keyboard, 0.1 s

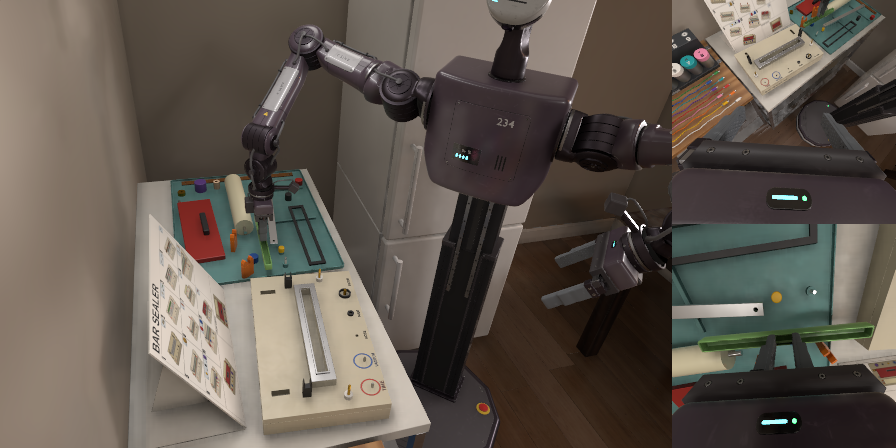R -151 864 1182, 1 100 -4, 23 -4 -97, 23. L 401 542 654, -59 74 33, 49 0 87, 110. Base. Camera 1830, 4 57 82, 100 -6 0

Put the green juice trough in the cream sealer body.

R> d1 r9 s4 x6
